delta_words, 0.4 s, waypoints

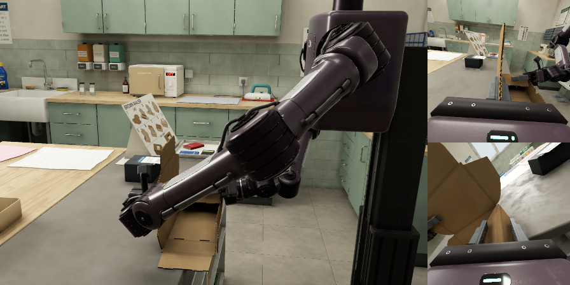R -36 464 1103, -98 18 2, 11 52 85, 50. L -131 377 936, 11 7 99, 99 -1 -11, 3. Base. Camera 517, 0 26 97, 100 -2 0

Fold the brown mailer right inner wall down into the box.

R left 3 down 1 away 1 tipaway 0 close 1 L right 3 down 2 away 2 cw 1 close 3 B500500500
